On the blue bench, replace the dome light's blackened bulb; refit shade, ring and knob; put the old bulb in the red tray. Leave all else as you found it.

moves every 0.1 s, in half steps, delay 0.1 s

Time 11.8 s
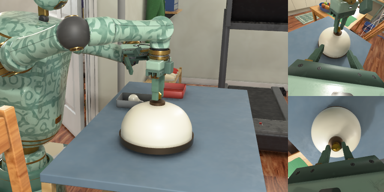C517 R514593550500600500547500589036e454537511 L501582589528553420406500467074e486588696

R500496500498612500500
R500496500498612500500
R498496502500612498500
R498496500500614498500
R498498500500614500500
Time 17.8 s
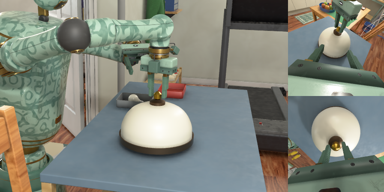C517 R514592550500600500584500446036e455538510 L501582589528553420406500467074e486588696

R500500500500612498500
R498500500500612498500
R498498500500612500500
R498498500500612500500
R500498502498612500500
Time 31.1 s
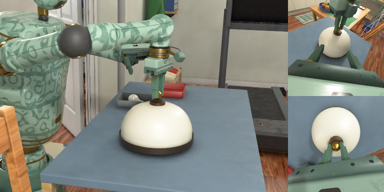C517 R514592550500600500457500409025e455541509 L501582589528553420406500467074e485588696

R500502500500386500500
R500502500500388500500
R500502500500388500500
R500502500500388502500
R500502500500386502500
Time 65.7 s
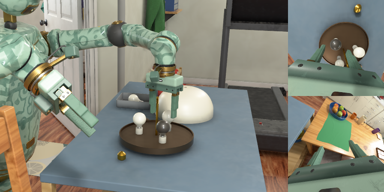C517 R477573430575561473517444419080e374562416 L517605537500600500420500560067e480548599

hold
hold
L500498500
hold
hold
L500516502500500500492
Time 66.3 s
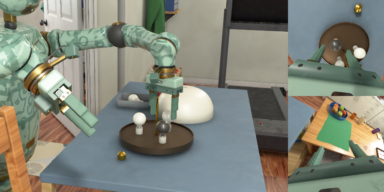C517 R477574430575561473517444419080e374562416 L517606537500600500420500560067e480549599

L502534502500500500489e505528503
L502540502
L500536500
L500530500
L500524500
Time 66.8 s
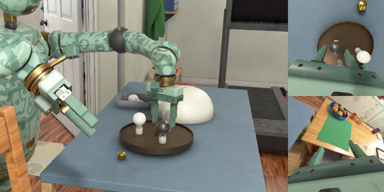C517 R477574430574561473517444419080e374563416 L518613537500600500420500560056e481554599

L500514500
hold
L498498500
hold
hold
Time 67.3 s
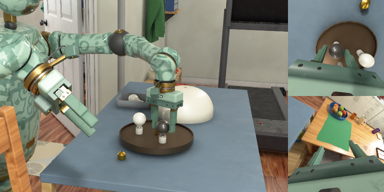C517 R477573430575561473517444419080e374562416 L518617537500600500420500560056e481557599

L498498500
L496498501500500500483
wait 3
L498500500
L498502500498500500494
L498506500498494500500
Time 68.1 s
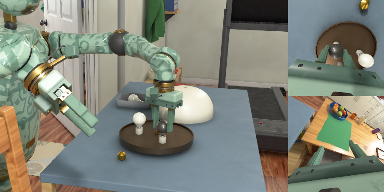C517 R477573430575561473517444419080e374562416 L517617537500600500420500560043e481556600

L498506500500458500500
L498506500500418500500
L498506500500398500500
L498506500500398502500
L498506500498422502500
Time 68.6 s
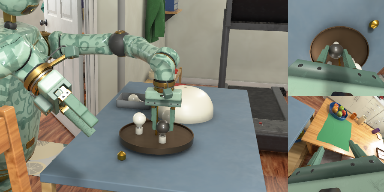C517 R477573430575561473517444419080e374562416 L517617537500600500400500506043e481557600

L498506500498450500500
L498506500500462500500
L498506500500464502500
L498506500500464502500
L498506500500460502500
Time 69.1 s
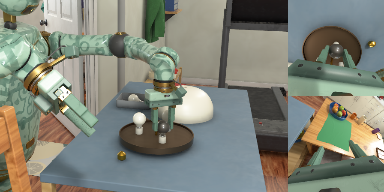C517 R477573430575561473517444419080e374562416 L517617537501600500407500462043e481559600

L498506500498438502500e502518500
L498506500498412502500
L498506500498398502500
L500506500498402502500
L500506500498438502500
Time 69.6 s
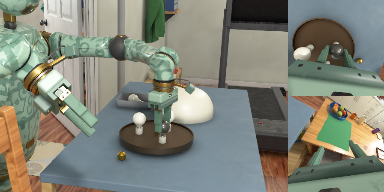C517 R477573430575561473517444419080e374562416 L517616537501600501454501411043e481561600

L500506502498476502500
hold
hold
L500500500500500500500
hold
hold
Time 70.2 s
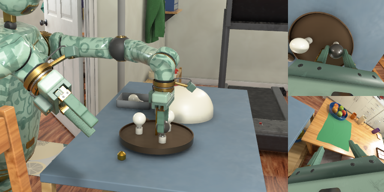C517 R477574430575561473517444419080e374562416 L517616537500600501471501404043e481562599

hold
L500502502498544500511
L500506502498588500500
L500504500500606500500
L500498500500606498500
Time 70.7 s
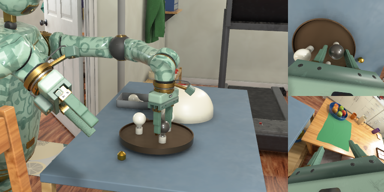C517 R477573430575561473517444419080e374562416 L517617537500600500435500424054e481561600

L498494500500606498500
L498496500500608500500
L500496500500608500500
L500496500500606500500
L498496500500606498500
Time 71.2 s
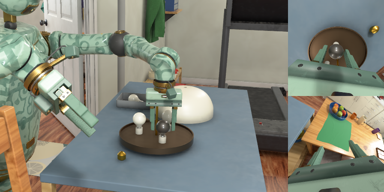C517 R477573430575561473517444419080e374562416 L517617537500600500401500513054e481557600

L498496500500592498487
L498500502500518500500
L500500500500436502500e500514500
L500500500500396502500
L500502500500388502500
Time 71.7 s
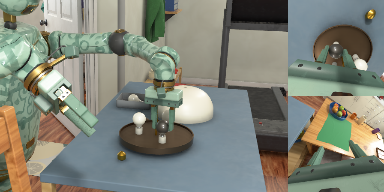C517 R477573430575561473517444419080e374562416 L517616537500600500404500528044e481556600

L498502500500388500497
L500502500498388500500
L500502500498388502500
L500502502500388502500
L500502502500388502500
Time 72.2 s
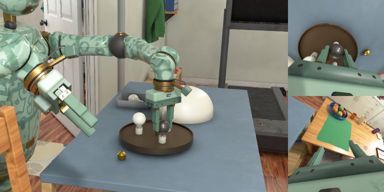C517 R477573430575561473517444419080e374562416 L517616537500600500427500432044e481559600

L500502502498404500510
L500502502500480500500
L500502500500562500500e500502500
L498498498500604498500
L498498500500612498500
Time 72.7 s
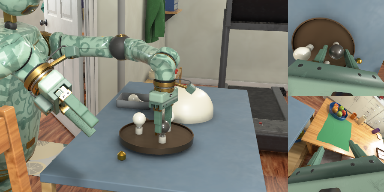C517 R477574430575561473517444419080e374563416 L517617537500600500439500420054e481561600

L500496502500610500500
L500498500500610500500
L498498500500610498500
L498498500500612498500
L500496500502612500500
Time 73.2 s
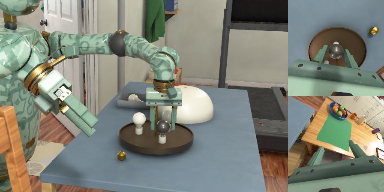C517 R477573430575561473517444419080e374563416 L517616537500600500401500511054e481557600

L500498500502596500487
L498500500500520500500
L500498502498440500500
L500500500500400500500
L498500500500392500500e502518500
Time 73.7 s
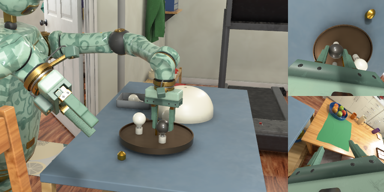C517 R477574430575561473517444419080e374563416 L517616537500600500405500530044e481556600

L498502500498392500500
L498502500498392502500
L498502500500394502500
L498502500500394502500
L498502500498392502500
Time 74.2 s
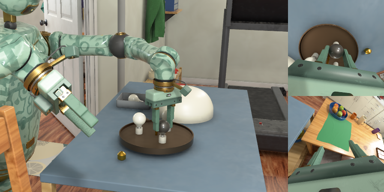C517 R477574430575561473517444419080e374562416 L517616537500600500423500436044e481559600

L498502502498400502500
L498502502500438500500
L498502502500476500500
hold
hold
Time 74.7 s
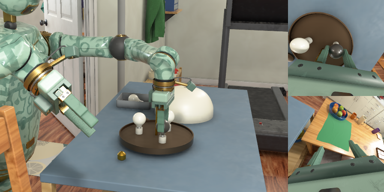C517 R477574430575561473517444419080e374562416 L517616537500600500472500404044e481561600

L500498500500500500500
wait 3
L498500502500546500510
L498502502500590500500
L498500502500608500500
L500498500500608500500
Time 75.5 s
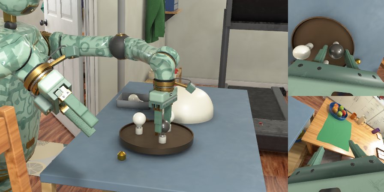C517 R477573430575561473517444419080e374562416 L517616537500600500443500418054e481560600

L500498500500606498500
L500498500500606498500
L498498500500608498500
L498496500500608500500
L500496500502606500500
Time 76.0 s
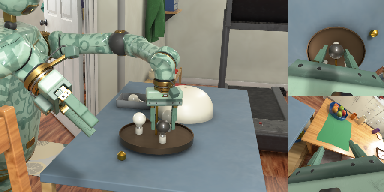C517 R477573430575561473517444419080e374562416 L517616537500600500400500504054e481556600

L500500500502592498487
L498500500500518498500
L498498502498436500500
L498500502498396502500e503516504
L498500502500388502500
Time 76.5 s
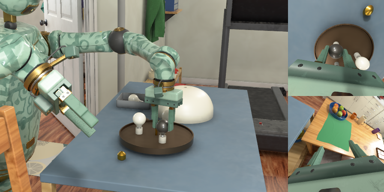C517 R477574430574561473517444419080e374562416 L517616537500600500408500539044e481555600

L498500502500386502500
L498502502500386502500
L498502502498388502500
L498502502498390502500
L498502502498390502500
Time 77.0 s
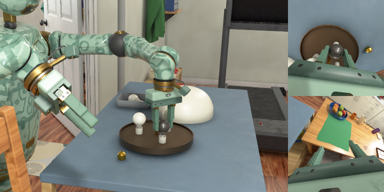C517 R477574430575561473517444419080e374562416 L517616537501600500420500440044e481558600

L498502502500404502510e502520498
L498502502500480502500
L498502500500562500500
L500496500500602498500
L498496500500612500500
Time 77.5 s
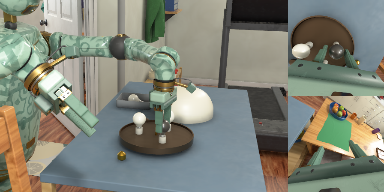C517 R477573430575561473517444419080e374562416 L517616537500600500448500415054e481560600

L498498500500612500500
L500498500500610500500
L500498500500610500500
L498496500500612498500
L498496500500612498500
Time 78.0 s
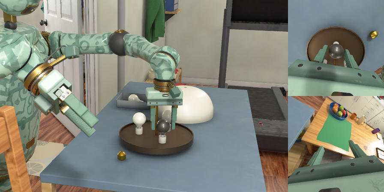C517 R477573430575561473517444419080e374562416 L517616537500600500400500501054e481556600

L498498500500596500487
L500498500500520500500
L500500500500440500500
L498500500500400500500
L498500500500392500500e502516502
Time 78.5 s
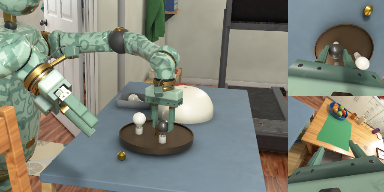C517 R477574430575561473517444419080e374562416 L517616537500600500408500539044e481555600

L498502500498392502500
L498502502498392502500
L498502502500394502500
L498502502500394502500
L498502500498392502500
